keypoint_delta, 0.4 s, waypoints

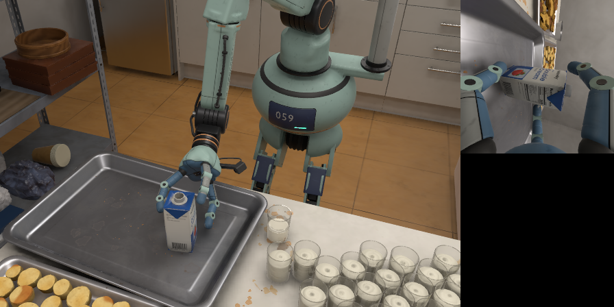R -80 639 700, -16 35 -92, -58 -79 -20, 109, tips 0 -63 147, 54 31 147, -54 31 147. Camera 720, 0 58 82, 100 -1 0

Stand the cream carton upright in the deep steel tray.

R507457540502502500497495498t500500500i501500500m499500500
